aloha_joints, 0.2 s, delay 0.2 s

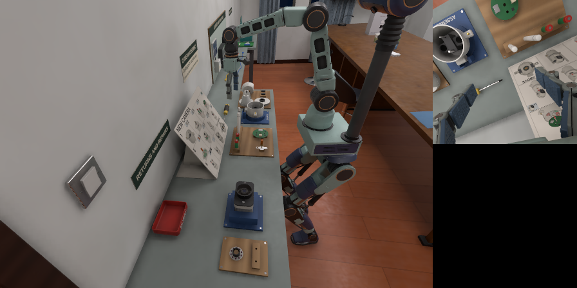R joints 4 11 -13 95 5 75 0, 463 -106 226, 0 3 -100, 31 95 3, 108. Torso joints 306. Base. Camera 479 988 731, 7 -79 -61, -100 -3 -7
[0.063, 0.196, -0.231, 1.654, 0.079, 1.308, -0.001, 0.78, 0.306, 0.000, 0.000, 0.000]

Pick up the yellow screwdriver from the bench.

[0.185, 0.359, -0.343, 1.546, 0.208, 1.302, 0.270, 0.36, 0.306, 0.000, 0.000, 0.000]
